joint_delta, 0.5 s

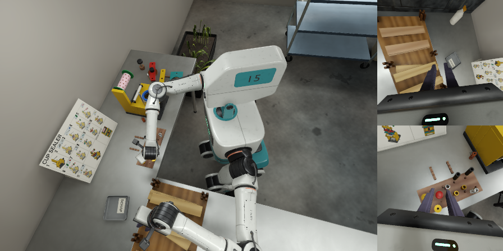R joints 98 -3 -109 77 -99 94 -45, 512 -34 66, 29 -41 -86, -82 -58 1, 38. L joints 130 74 -99 109 -87 90 -85, 484 379 307, 51 0 -86, 75 -50 44, 25. Torso joints 255. Base. Camera 231 449 1209, 1 -46 -89, -98 16 -9

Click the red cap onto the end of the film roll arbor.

R461494475486474467517500 B500500500
